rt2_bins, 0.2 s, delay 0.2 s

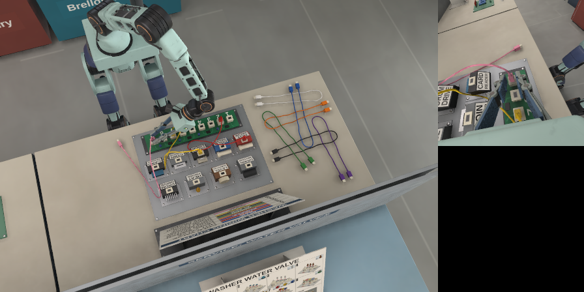R 449 41 64, -1 -75 -66, -100 1 0, 24. Base. Camera 1106 17 1550, -33 16 -93, 34 94 3

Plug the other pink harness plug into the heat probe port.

0 128 148 152 129 128 123 211 128 128 128
